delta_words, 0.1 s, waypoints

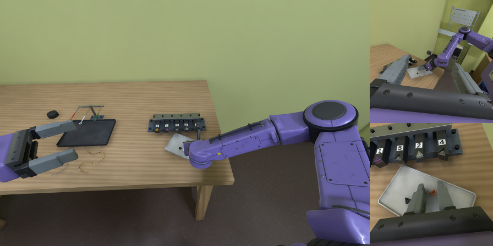R 33 574 446, -10 67 73, 99 -1 13, 27. L -272 287 234, 87 7 48, 49 -3 -87, 94. Camera 597, 0 70 71, 100 0 0

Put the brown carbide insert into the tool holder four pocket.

R up 1 tipleft 1 close 27 L right 0
